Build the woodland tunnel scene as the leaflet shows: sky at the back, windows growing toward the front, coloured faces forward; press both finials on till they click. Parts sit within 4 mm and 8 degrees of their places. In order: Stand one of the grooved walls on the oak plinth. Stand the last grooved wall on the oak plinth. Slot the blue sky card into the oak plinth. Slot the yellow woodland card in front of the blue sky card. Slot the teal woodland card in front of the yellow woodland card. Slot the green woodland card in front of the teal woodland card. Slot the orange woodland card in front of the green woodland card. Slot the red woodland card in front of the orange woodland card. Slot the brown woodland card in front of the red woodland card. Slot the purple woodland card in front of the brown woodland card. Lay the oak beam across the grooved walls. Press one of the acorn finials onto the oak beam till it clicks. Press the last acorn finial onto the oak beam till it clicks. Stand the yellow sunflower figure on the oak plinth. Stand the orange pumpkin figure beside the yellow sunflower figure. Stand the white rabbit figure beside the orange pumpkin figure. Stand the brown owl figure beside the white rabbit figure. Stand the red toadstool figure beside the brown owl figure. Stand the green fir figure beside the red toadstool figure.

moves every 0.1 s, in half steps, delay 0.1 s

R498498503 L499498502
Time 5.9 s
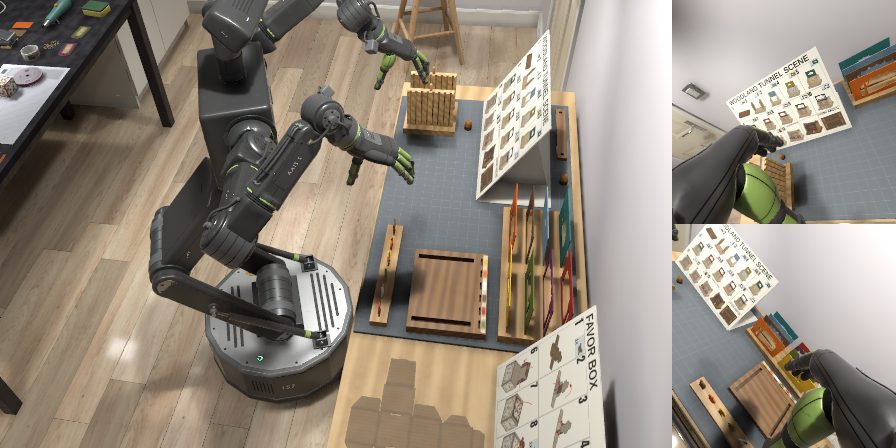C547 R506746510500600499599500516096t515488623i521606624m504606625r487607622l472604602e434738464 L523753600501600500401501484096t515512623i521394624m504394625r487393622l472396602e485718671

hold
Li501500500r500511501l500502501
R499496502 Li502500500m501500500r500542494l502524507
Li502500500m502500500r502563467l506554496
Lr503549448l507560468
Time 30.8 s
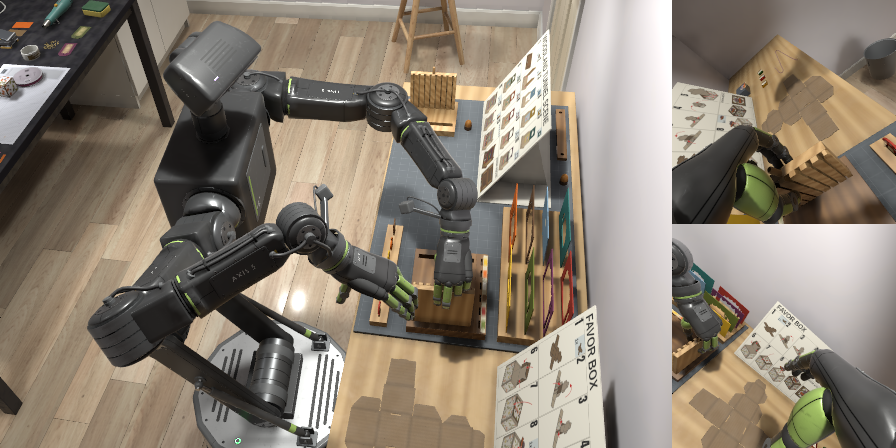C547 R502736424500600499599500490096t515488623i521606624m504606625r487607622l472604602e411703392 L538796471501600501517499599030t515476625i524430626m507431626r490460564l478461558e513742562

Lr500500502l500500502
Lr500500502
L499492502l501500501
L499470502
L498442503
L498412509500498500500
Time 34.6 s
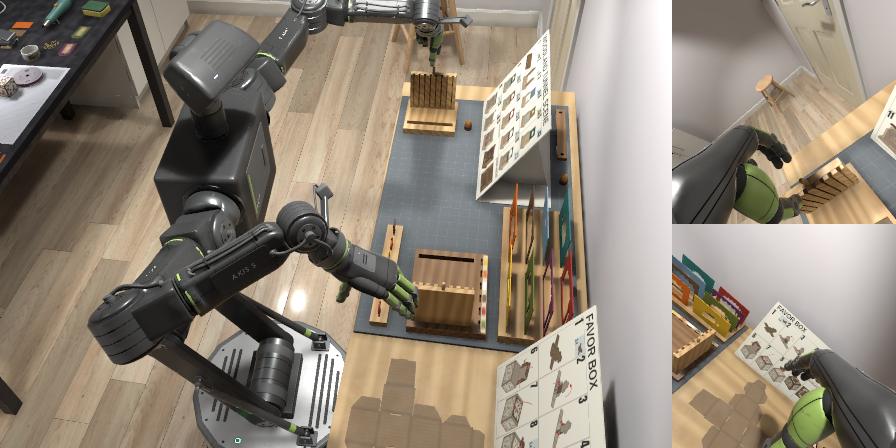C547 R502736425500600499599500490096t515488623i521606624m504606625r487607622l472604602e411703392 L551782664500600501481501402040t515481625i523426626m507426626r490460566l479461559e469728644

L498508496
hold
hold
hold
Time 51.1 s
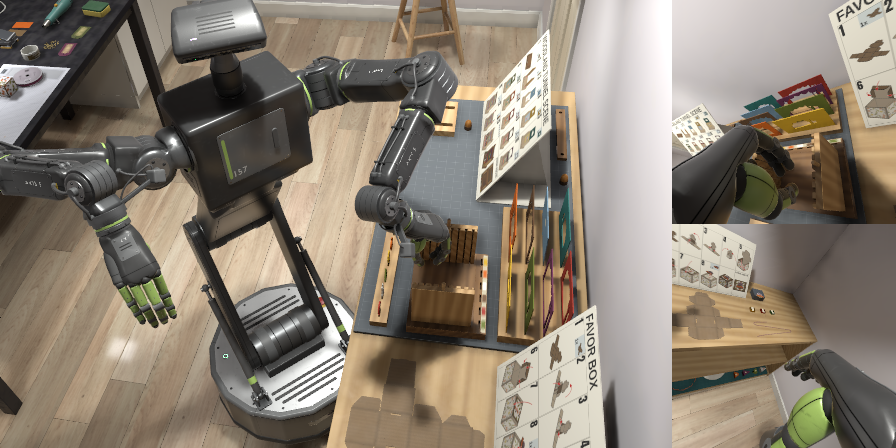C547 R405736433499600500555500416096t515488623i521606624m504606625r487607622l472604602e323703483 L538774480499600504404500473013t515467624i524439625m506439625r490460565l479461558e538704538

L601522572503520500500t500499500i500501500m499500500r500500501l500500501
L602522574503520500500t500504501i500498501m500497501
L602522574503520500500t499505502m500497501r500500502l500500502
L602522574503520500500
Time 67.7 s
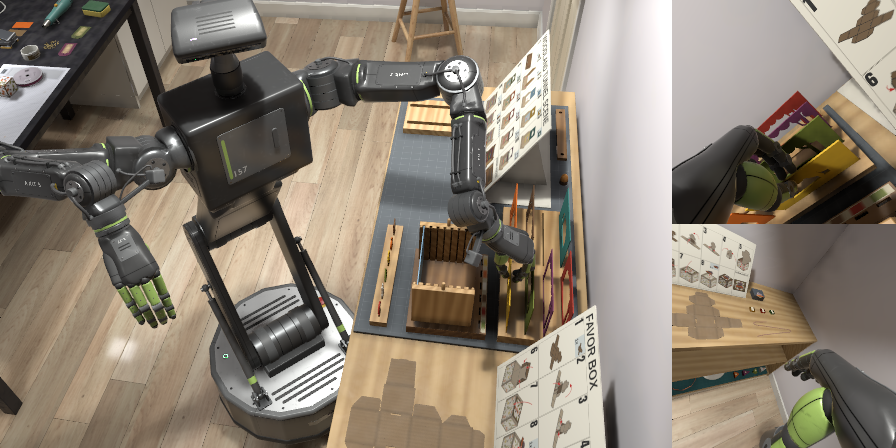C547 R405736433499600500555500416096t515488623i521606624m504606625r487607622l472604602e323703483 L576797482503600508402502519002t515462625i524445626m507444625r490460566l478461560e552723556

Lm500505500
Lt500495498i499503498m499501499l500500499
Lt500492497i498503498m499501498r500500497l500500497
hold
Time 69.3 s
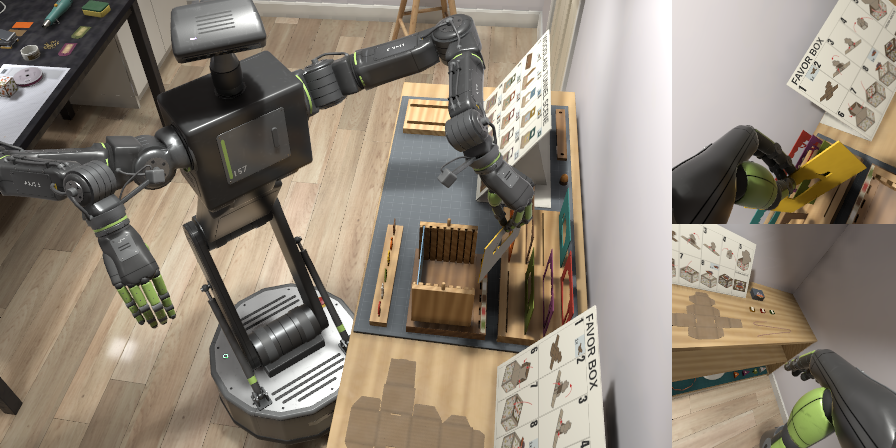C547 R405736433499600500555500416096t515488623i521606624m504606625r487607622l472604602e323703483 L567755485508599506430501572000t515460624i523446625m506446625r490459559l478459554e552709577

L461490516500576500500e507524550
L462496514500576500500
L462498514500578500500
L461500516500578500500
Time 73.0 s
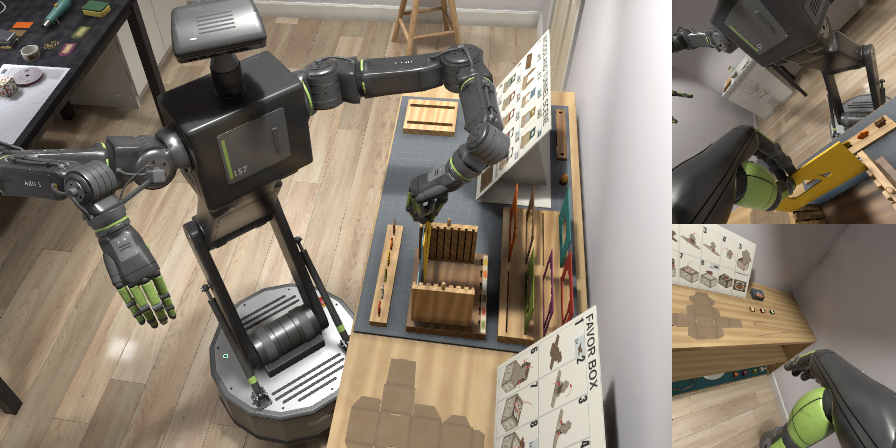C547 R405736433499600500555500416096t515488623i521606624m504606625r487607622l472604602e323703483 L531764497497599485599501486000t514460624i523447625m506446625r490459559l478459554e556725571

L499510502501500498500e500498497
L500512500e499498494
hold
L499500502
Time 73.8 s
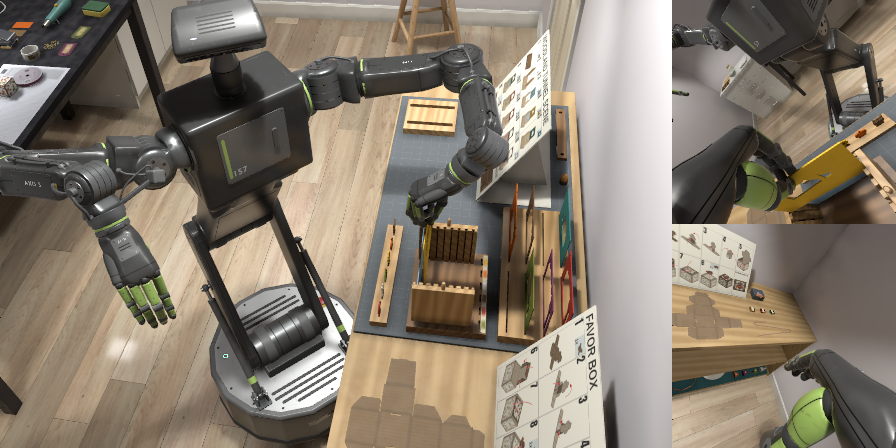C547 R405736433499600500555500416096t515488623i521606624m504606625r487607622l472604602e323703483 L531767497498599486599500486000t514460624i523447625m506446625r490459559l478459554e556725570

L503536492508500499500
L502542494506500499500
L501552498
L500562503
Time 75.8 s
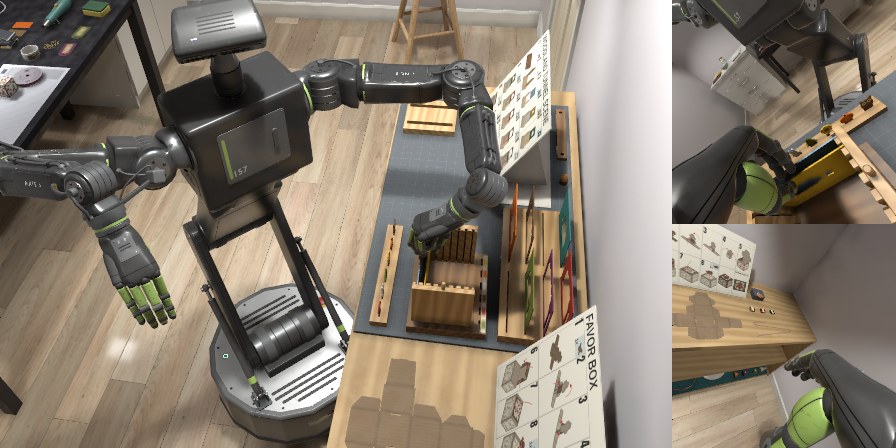C547 R405736433499600500555500416096t515488623i521606624m504606625r487607622l472604602e323703483 L533786495499600491599500490009t515465624i524441625m506441625r490459563l478459557e556732567

L556472522500442500500r500500502e506488569
L570486527500428500500l500501501e504492578
L573494529500424500500i500499500r500501501e500498580
L573498529499424502500r500501501
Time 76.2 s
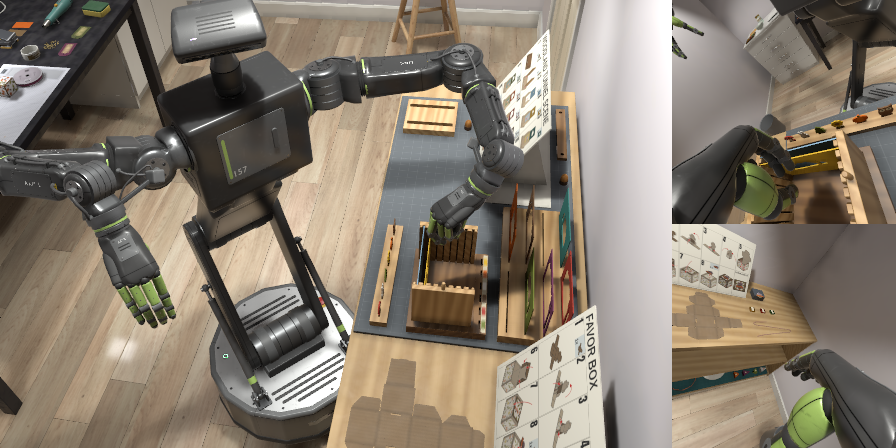C547 R405736433499600500555500416096t515488623i521606624m504606625r487607622l472604602e323703483 L547782500503600492593500537015t515469624i524438625m506438625r490459565l478460558e557730583

L573498526499424502500l501500501
L571498525500426500500
L569498524500426500500l501501501
L568498526500426500500
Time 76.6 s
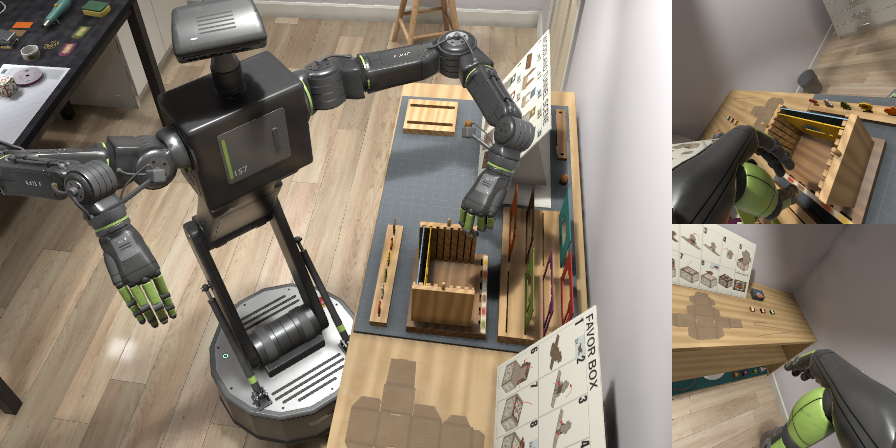C547 R405736433499600500555500416096t515488623i521606624m504606625r487607622l472604602e323703483 L564782506506600495553501585016t515469624i524438625m506438625r490460566l479461560e555732597

L568496526498424499500
L570496527498424499500
L570498527500426500500
L569498524500426500500
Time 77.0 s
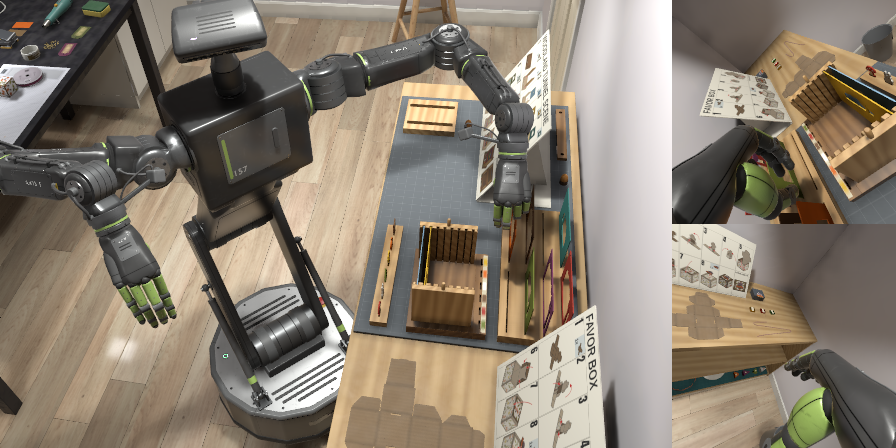C547 R405736433499600500555500416096t515488623i521606624m504606625r487607622l472604602e323703483 L580782512508600499499501600016t515469624i524438625m506438625r490460566l479461560e552733606

L569498524501424498500e493496512
L569498524501424498500e499492502
L569496524501424498500
L569498524501424498500
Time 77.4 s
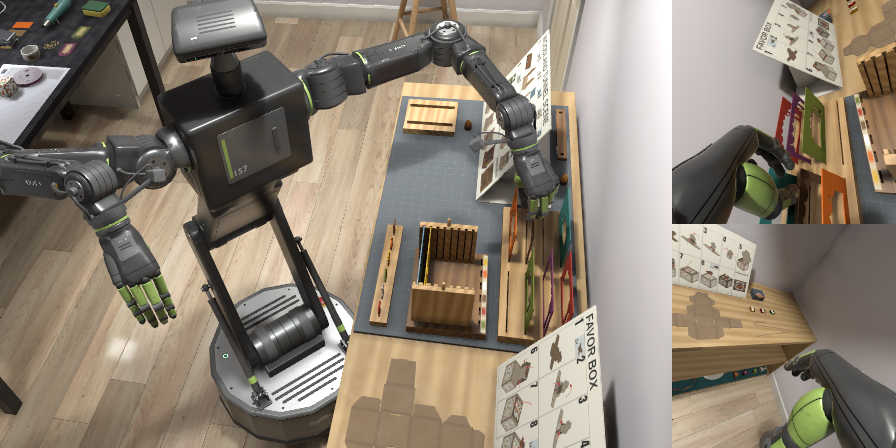C547 R405736433499600500555500416096t515488623i521606624m504606625r487607622l472604602e323703483 L594782516508600503452501587016t515469624i524438625m506438625r490460566l479461560e552733608

L569498524501426498500
L571498525501424498500
L571498525501426498500
L569504524501428498500
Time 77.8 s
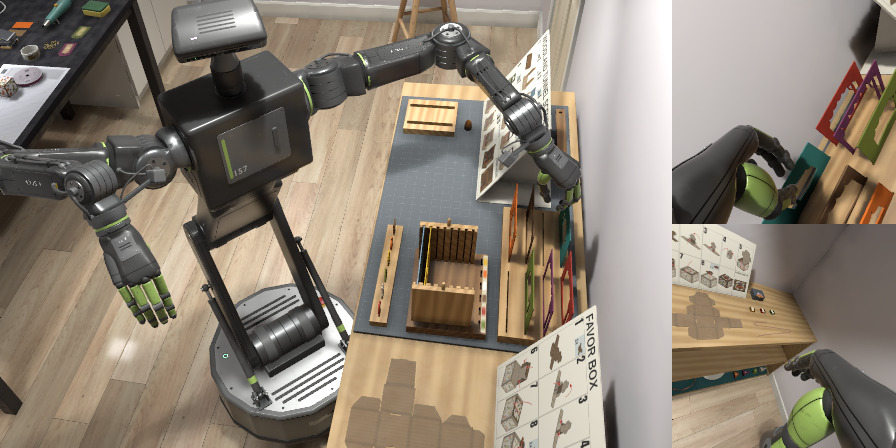C547 R405736433499600500555500416096t515488623i521606624m504606625r487607622l472604602e323703483 L611782522505600507410502543016t515469624i524438625m506438625r490460566l479461560e554731601

L557514520503436500500e511488448
L535530513503460500500e508492459
L511540506501484498500
L499528504
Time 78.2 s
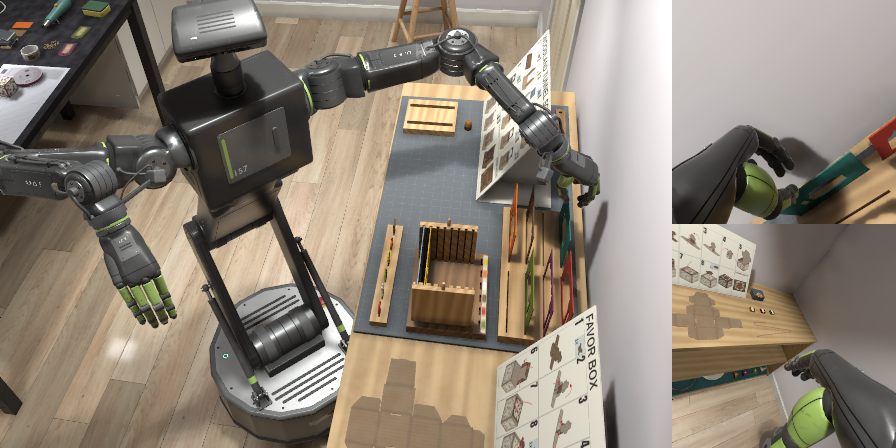C547 R405736433499600500555500416096t515488623i521606624m504606625r487607622l472604602e323703483 L618789525503600508402501519016t515469624i524438625m506438625r490460566l479461560e556730594

hold
hold
hold
L498500499
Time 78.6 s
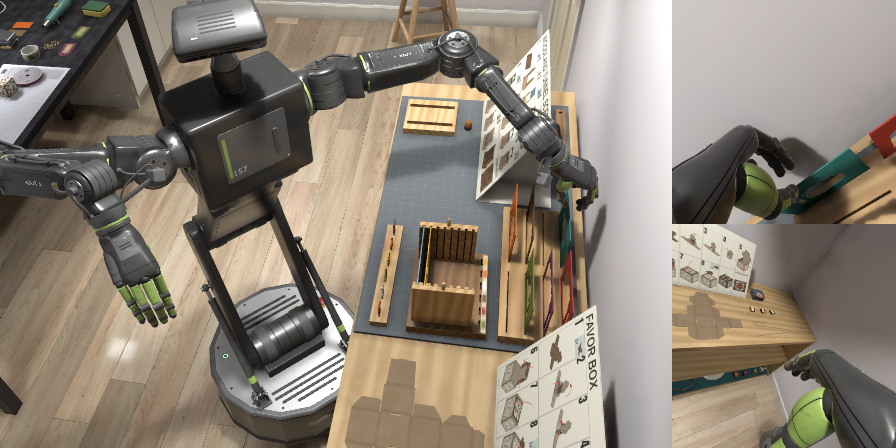C547 R405736433499600500555500416096t515488623i521606624m504606625r487607622l472604602e323703483 L617789525503600508402502519016t515469624i524438625m506438625r490460566l479461560e556731594

hold
L497506500
L496520502502500501500
L496532502t500498500i500501500m500501500
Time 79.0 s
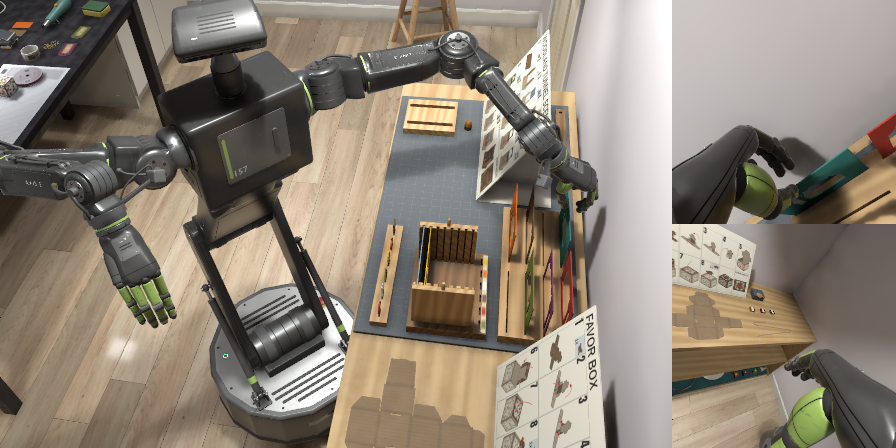C547 R405736433499600500555500416096t515488623i521606624m504606625r487607622l472604602e323703483 L617793525503600509402501519016t515469624i524438625m506438625r490460566l479461560e556731593

L497534500t500495499i500502499m500502499r500500498l500500498
L499524502t500499500i500501500m500501500r500499500l500499500
L499510502t500496499i500502500m500502500r500499498l500499498
L499500502t500501500i500499500m500499500r500500501l500500501
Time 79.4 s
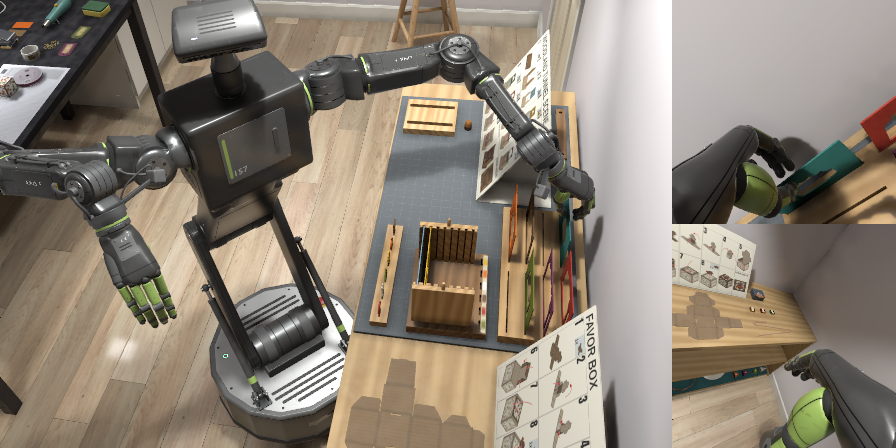C547 R405736433499600500555500416096t515488623i521606624m504606625r487607622l472604602e323703483 L617797524503600509402501519010t515465623i524440625m506440625r490459564l479460558e556733592

Lt500496499i500501499m500501499r500500499l500500499
Lt500499501i500504500m500504500r500500502l500501501
Li500502501m500503501r500500501
Lt500499501i500503501m500503501
Lt500497500i500504500m500504500
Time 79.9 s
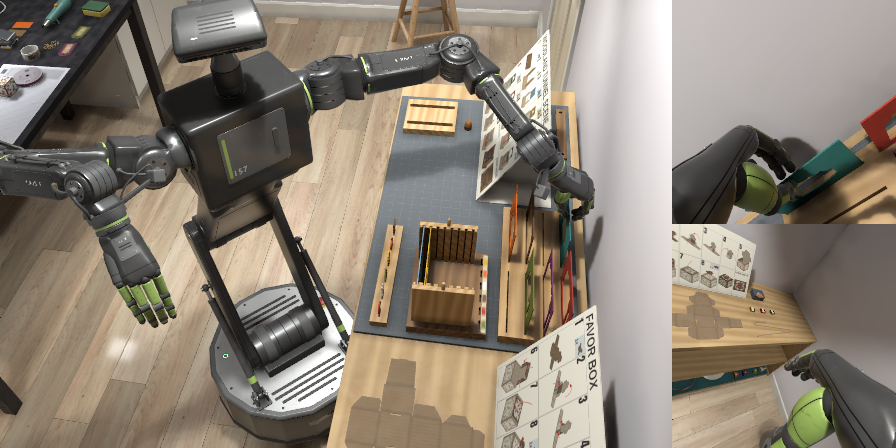C547 R405736433499600500555500416096t515488623i521606624m504606625r487607622l472604602e323703483 L617797524503600509402501519007t515464624i524442625m506443625r490460566l478461559e556733592

Lt500496500i500506500m500505500
Lt500496500i500506500m500505500
Lt500498500m500502500
Lt500496499i499501499m500501499r500500499
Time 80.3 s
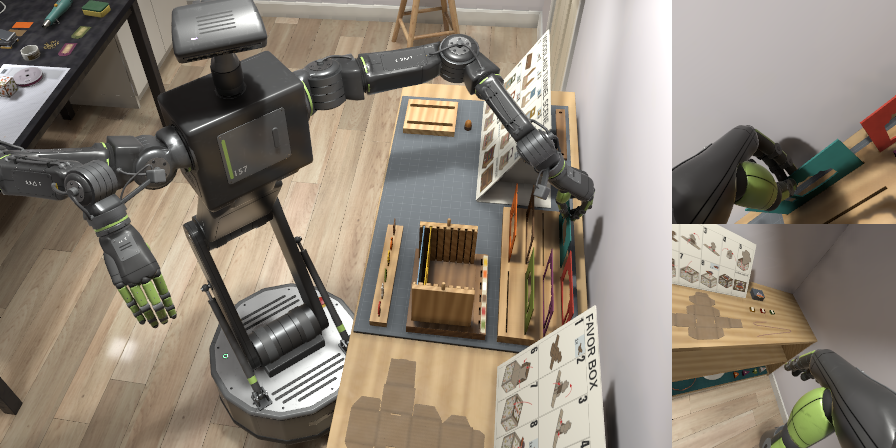C547 R405736433499600500555500416096t515488623i521606624m504606625r487607622l472604602e323703483 L617797524503600509402501520000t515462625i524447626m506447626r490460566l478461559e556733592

Lt501494497i499501498m500501498r500500497l501499498
Lt501492498i499503499m500504499
Li499504499m500504499r500500497l501500497
Li499505499r500500497l500500498
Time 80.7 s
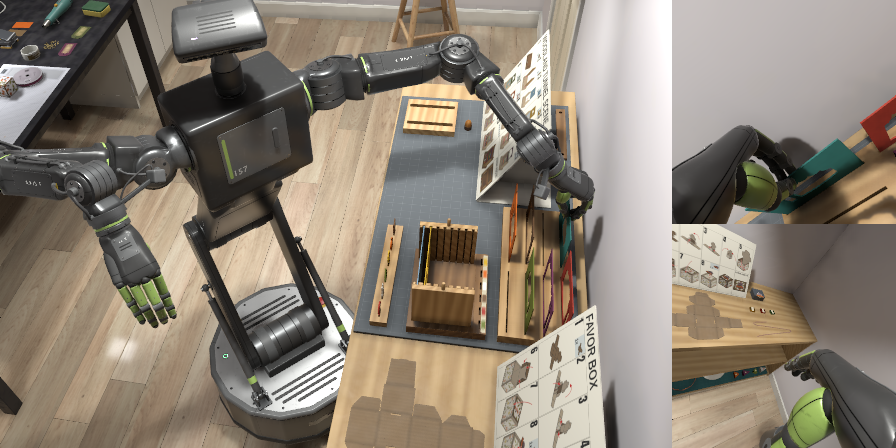C547 R405736433499600500555500416096t515488623i521606624m504606625r487607622l472604602e323703483 L617797524503600509402501519000t515460624i524447626m506447626r490460563l479460557e556733592

hold
Lr500499498l500499498
hold
L499484502
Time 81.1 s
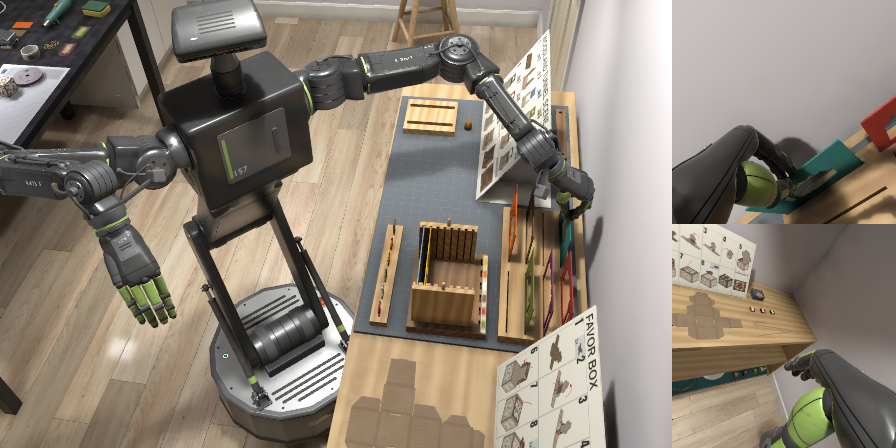C547 R405736433499600500555500416096t515488623i521606624m504606625r487607622l472604602e323703483 L617797525503600509402501520000t515460625i524447626m506447626r490459560l479460554e556733592

L497460500
L496426499498502499500i499503499r499499499
L494398498500506500500
L485382496500514500500e495470514
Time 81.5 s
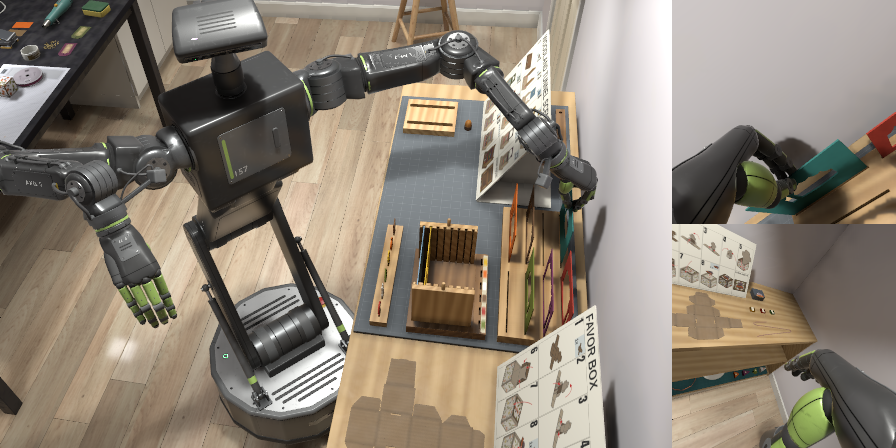C547 R405736433499600500555500416096t515488623i521606624m504606625r487607622l472604602e323703483 L617780524503600509403501523000t515460625i524447626m506447626r490458559l479460554e556730594

L476376492500524500500
L461386489500538500500
L446398482502554501500
L437420481502566501500
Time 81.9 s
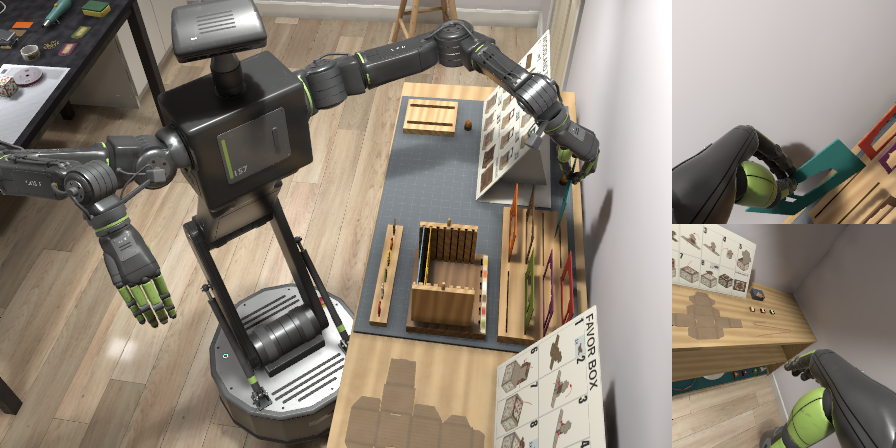C547 R405736433499600500555500416096t515488623i521606624m504606625r487607622l472604602e323703483 L608757521506600508415501553000t515460625i524447626m506447626r490458559l479460554e554726599

L433446480500572500500
L431468479500572500500
L431484479500572500500
L431494479500574500500
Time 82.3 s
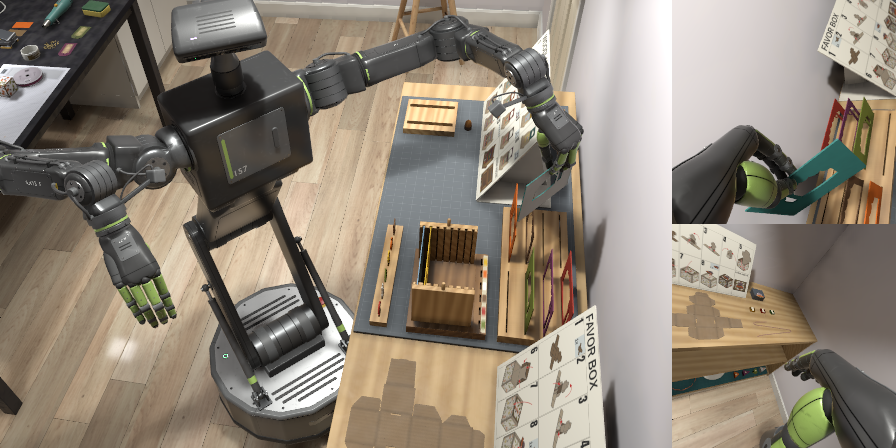C547 R405736433499600500555500416096t515488623i521606624m504606625r487607622l472604602e323703483 L593751516510599504454501589000t515460625i524447626m506447626r490458559l479460554e553726603

L431498479500574500500e498500506
L431500479500574500500e499496502
L432500477500572500500
L432500477499572502500
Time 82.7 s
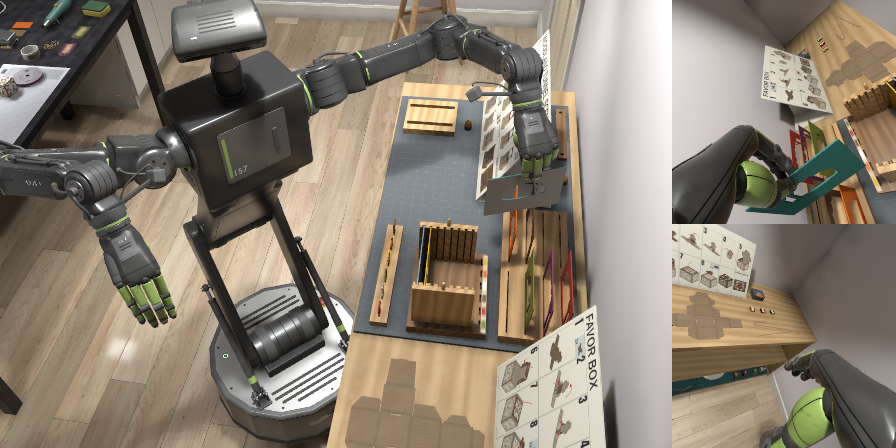C547 R405736433499600500555500416096t515488623i521606624m504606625r487607622l472604602e323703483 L579751511512599499508500600000t515460625i524447626m506447626r490458559l479460554e553726603

L431500479499574502500
L431500479500572500500
L431500479498572499500
L431498479498574499500e507486458
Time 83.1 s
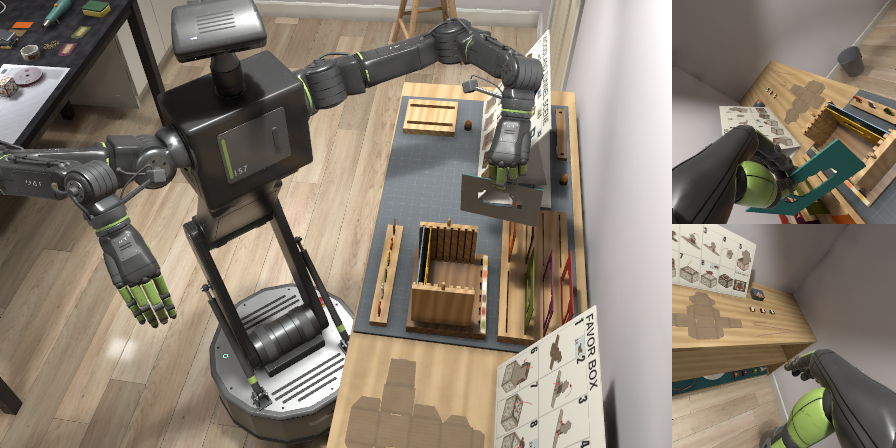C547 R405736433499600500555500416096t515488623i521606624m504606625r487607622l472604602e323703483 L566752507510599493552500585000t515460625i524447626m506447626r490458559l479460554e554725597

L433500480500574500500
L431498479500572500500
L431500479500572500500
L432498477498574499500
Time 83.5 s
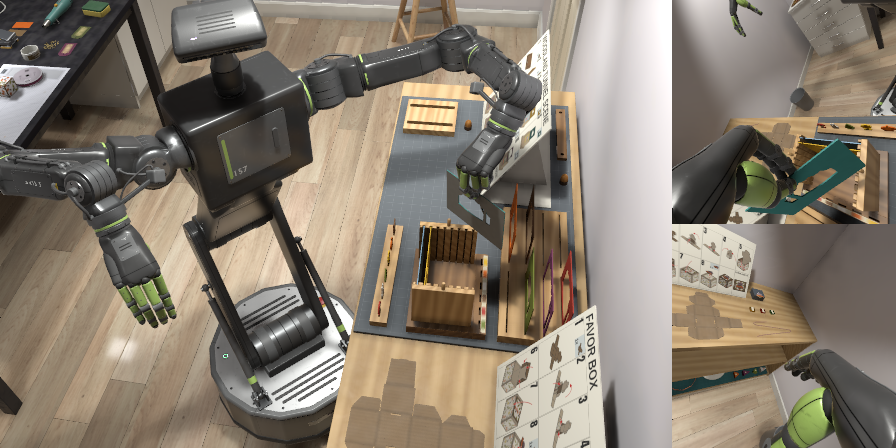C547 R405736433499600500555500416096t515488623i521606624m504606625r487607622l472604602e323703483 L550752501505599488592500539000t515460625i524447626m506447626r490458559l479460554e556723585

L434498478497572500500e499488427
L434502481497570500500e495486429
L439510482498566499500
L451524486500552500500
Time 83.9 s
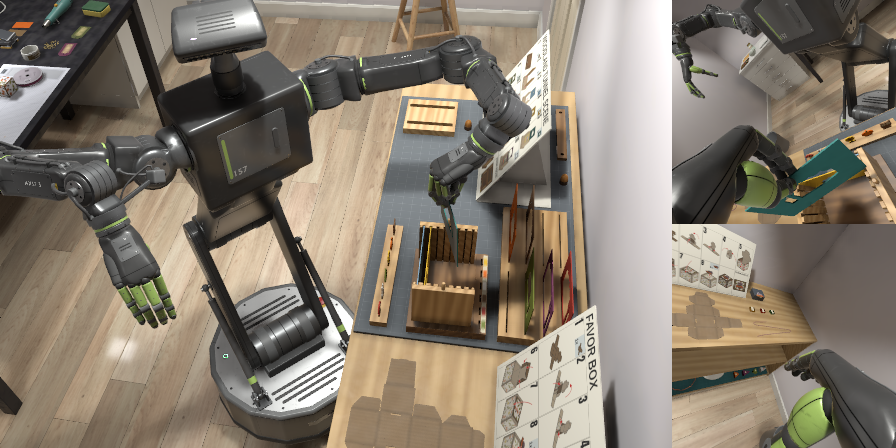C547 R405736433499600500555500416096t515488623i521606624m504606625r487607622l472604602e323703483 L536754496499599486599500489000t515460625i524447626m506447626r490458559l479460554e555721570

L473538493500530500500
L492536501
L499518504500502500500
hold
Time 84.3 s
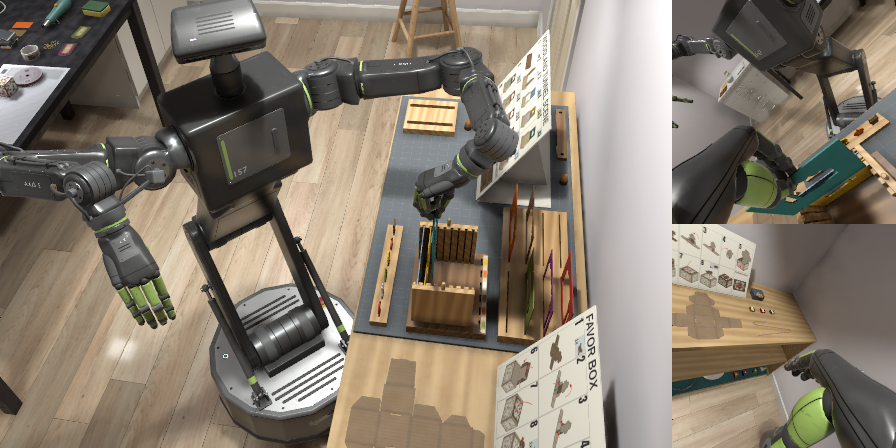C547 R405736433499600500555500416096t515488623i521606624m504606625r487607622l472604602e323703483 L534760496497599486598500481000t515460625i524447626m506447626r490458559l479460554e555724567

hold
hold
hold
L499502502
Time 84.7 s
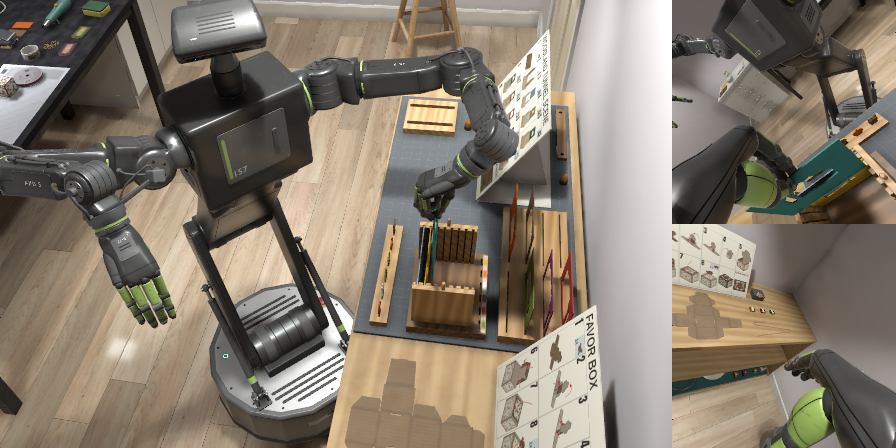C547 R405736433499600500555500416096t515488623i521606624m504606625r487607622l472604602e323703483 L534760496497599486598500481000t515460625i524447626m506447626r490458559l479460554e555724566

L499504502497502500500
L499504504
hold
L500504503
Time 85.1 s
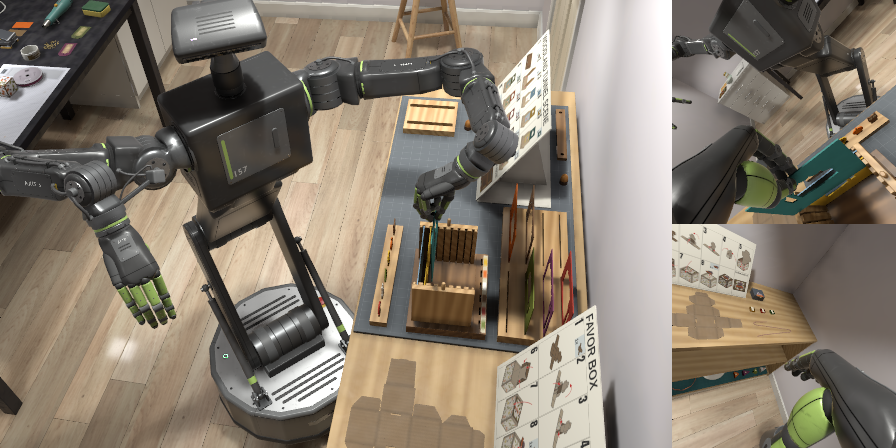C547 R405736433499600500555500416096t515488623i521606624m504606625r487607622l472604602e323703483 L534760496497599485598500480000t515460625i524447626m506447626r490458559l479460554e555724567

L499510502
L499512504
L501508506
L501502506
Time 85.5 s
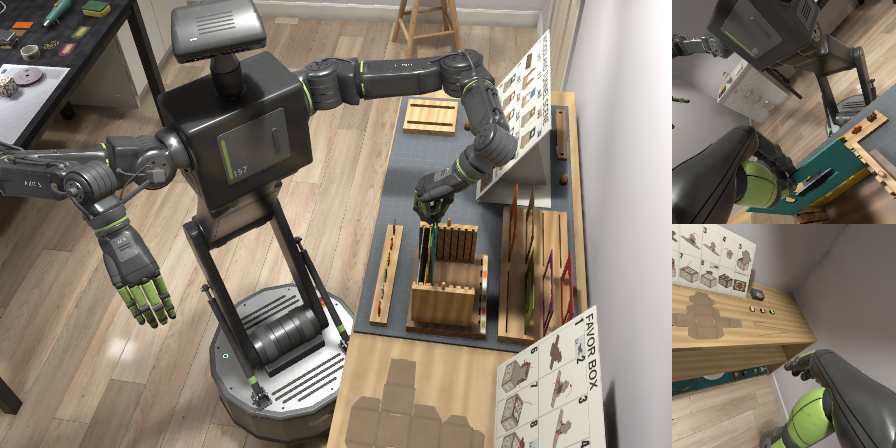C547 R405736433499600500555500416096t515488623i521606624m504606625r487607622l472604602e323703483 L534763496497599485598500480000t515460625i524447626m506447626r490458559l479460554e556726567

L500500507
L500504507
L499508504503500500500
L499510502
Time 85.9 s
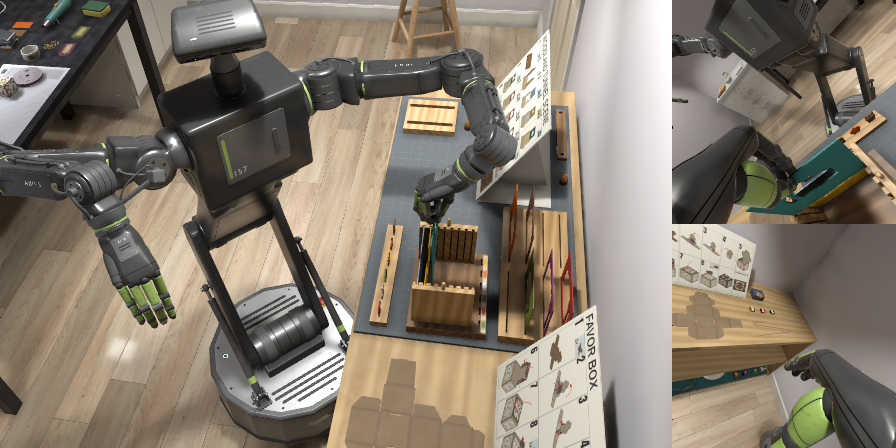C547 R405736433499600500555500416096t515488623i521606624m504606625r487607622l472604602e323703483 L534764497497599486598500480000t515460625i524447626m506447626r490458559l479460554e556726568

L500510500
L500506500
hold
hold
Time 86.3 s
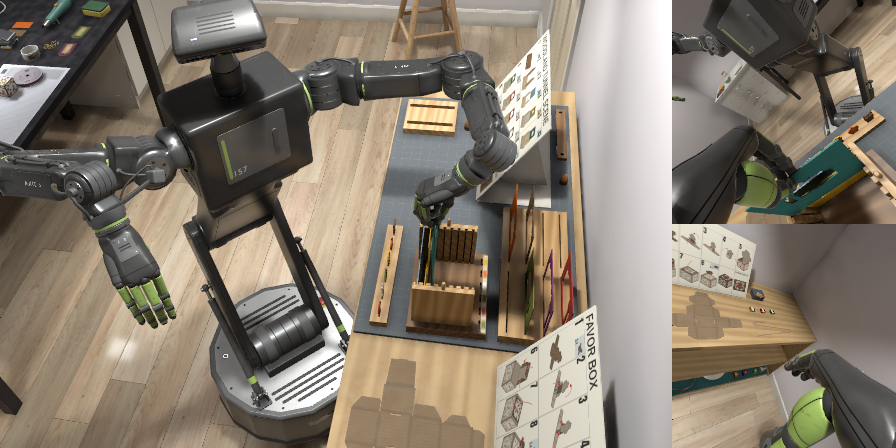C547 R405736433499600500555500416096t515488623i521606624m504606625r487607622l472604602e323703483 L534766496497599487598500480000t515460625i524447626m506447626r490458559l479460554e556727567

hold
L502512497503500500500e498498489
L506528492507500498500e497500478
L506538492507500498500
L504542495506500499500
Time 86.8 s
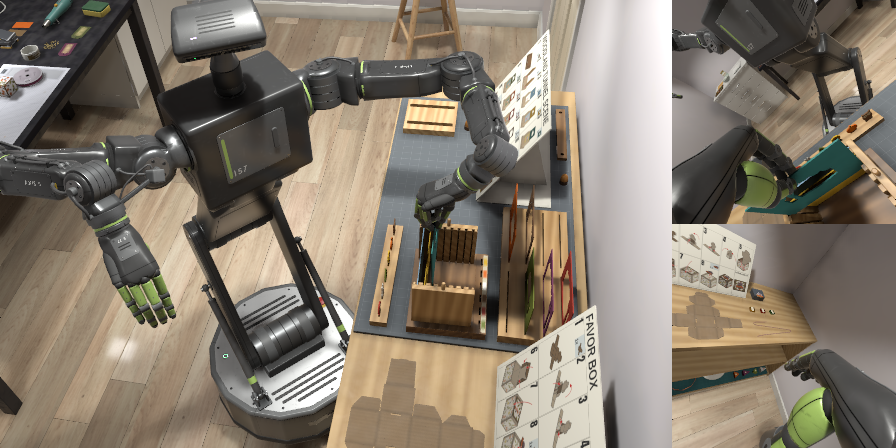C547 R405736433499600500555500416096t515488623i521606624m504606625r487607622l472604602e323703483 L535770495498599490598500480000t515460625i524447626m506447626r490458559l479460554e555727564

L501552498
L499562502
L499562504498500499500
L499554504e501518498
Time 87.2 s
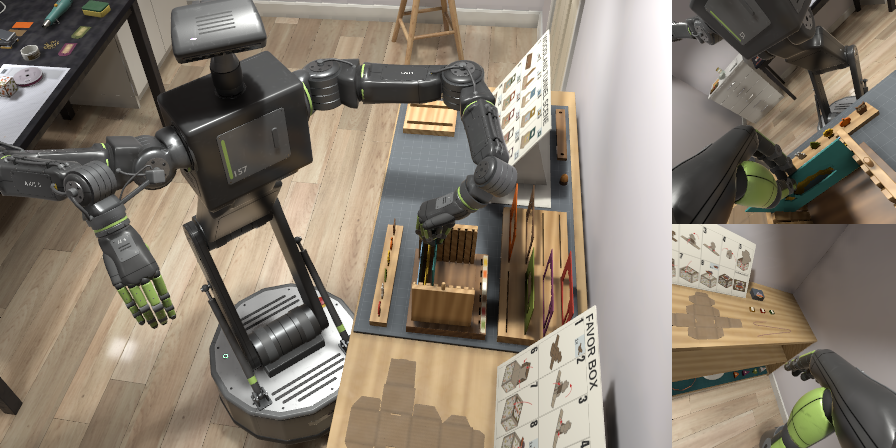C547 R405736433499600500555500416096t515488623i521606624m504606625r487607622l472604602e323703483 L535782494498600492598500480000t515460625i524447626m506447626r490458559l479460554e556733563

L500542503e500508497
L499528502t500495498i500502499e500508500
L502514501t500498500i500501500m500501500
L504502501t500501500i500499500m500499500
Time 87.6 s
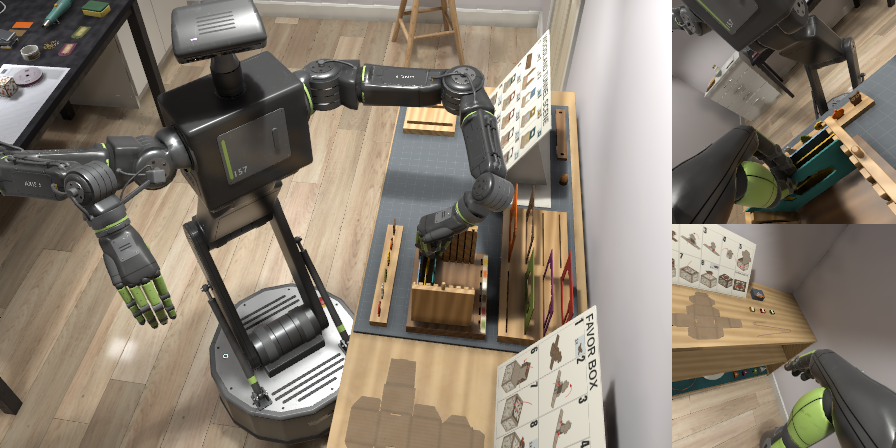C547 R405736433499600500555500416096t515488623i521606624m504606625r487607622l472604602e323703483 L536790494498600491598500480000t515461625i524447626m506447626r490458559l479460554e556735563

Lt500503500i500497500m500497500
Lt500505499i500493500m500495499
Li499495499m500495499r500501503l500500502
Lt500502500i500497500m500497500r500502503l500502503
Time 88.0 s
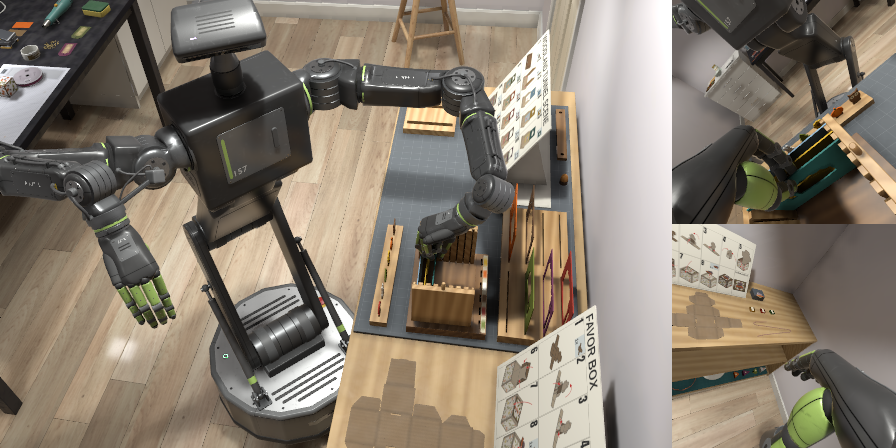C547 R405736433499600500555500416096t515488623i521606624m504606625r487607622l472604602e323703483 L536791494498600491598500480006t515464624i524443626m507443625r490458559l479460554e556735563

Li500499500r500502503
Lt500499500r500501503l501501503
hold
Lm500501500r500500502
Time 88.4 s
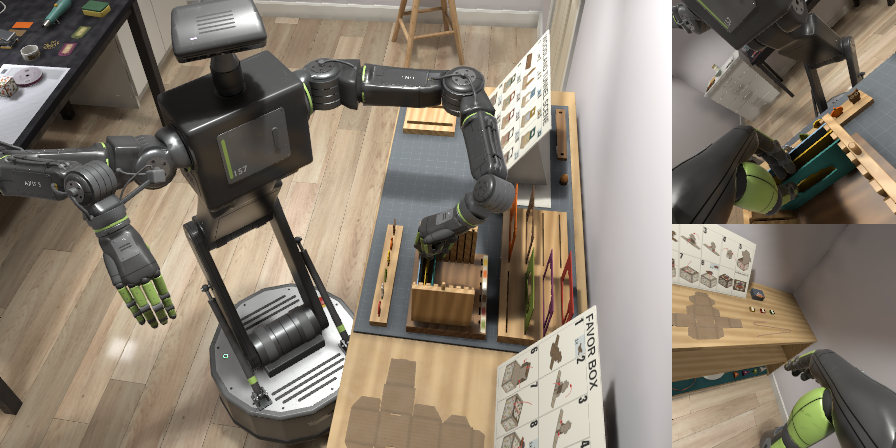C547 R405736433499600500555500416096t515488623i521606624m504606625r487607622l472604602e323703483 L536791494498600491598500480008t515465624i523442625m507441625r490460564l479462558e556735563

L500486503500496500500i501499500r500500502l500499501
L504464501500490500500
L514458498500474500500t500504500i500496500m500496500
L529474494500450500500
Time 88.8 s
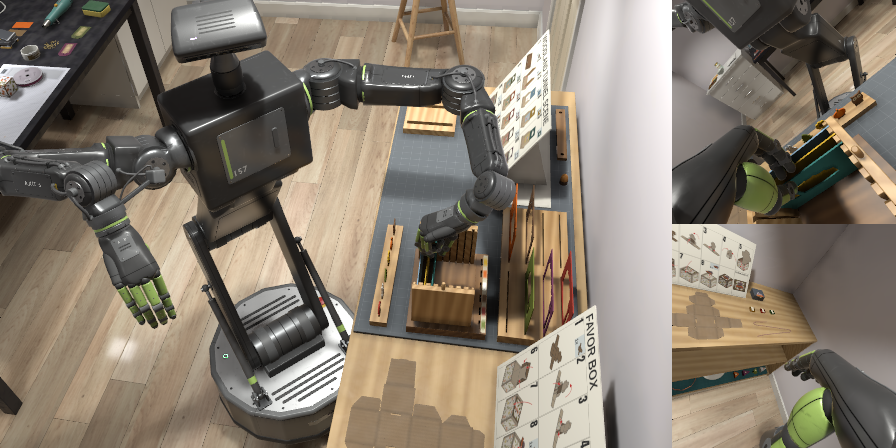C547 R405736433499600500555500416096t515488623i521606624m504606625r487607622l472604602e323703483 L538785494499600491599500490010t515466624i524440625m507441625r490460566l479461559e556733565

L539492491500434500500e506496542
L543498492500426500500e506496549
L543498489499424502500e503494552
L543498489499424502500
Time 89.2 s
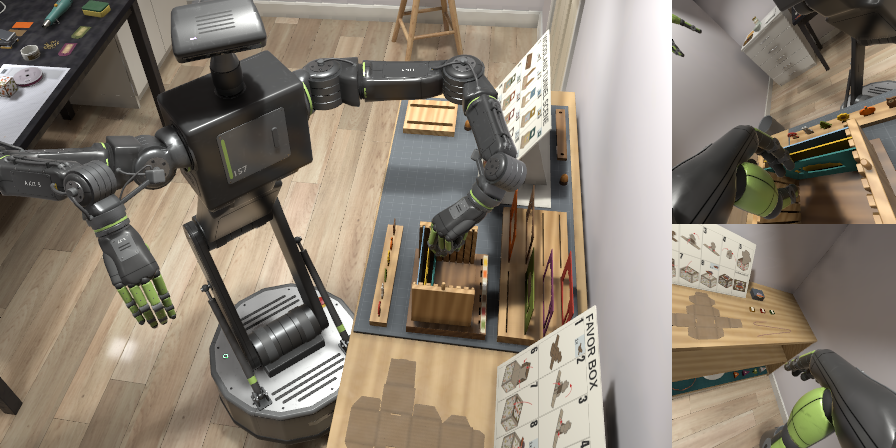C547 R405736433499600500555500416096t515488623i521606624m504606625r487607622l472604602e323703483 L546784491503600492591500541016t515469624i524438625m507438625r490460566l479461559e557732575

L542498491500426500500
L540496490498426499500
L541496488498424499500
L540496490500424500500e497482528
